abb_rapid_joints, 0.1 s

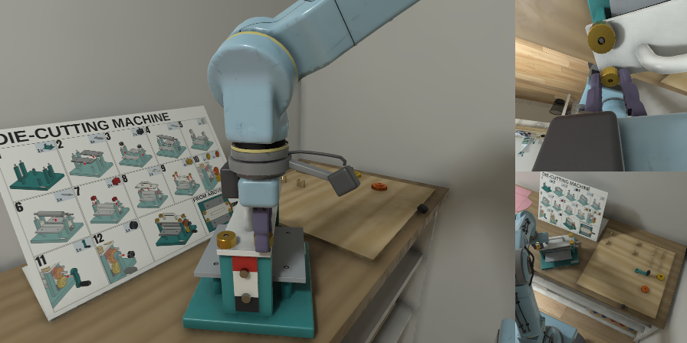R joints -16 17 19 108 -24 67 -14, 432 231 146, -1 1 -100, 55 -83 -1, 24. Torso joints 453. Base. Camera 227 464 336, 63 -70 -32, -75 -66 -3
MoveAbsJ [-15.8,16.5,19.5,107.7,-24.2,66.9,-14.0], vmax, fine, tool0;
g_MoveTo 23.9;
Set_torso [452.7];
Set_base [0.0,0.0,0.0];

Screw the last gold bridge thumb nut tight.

MoveAbsJ [-19.7,16.9,14.4,106.6,-23.1,67.4,9.7], vmax, fine, tool0;
g_MoveTo 18.1;
Set_base [0.0,0.1,0.0];
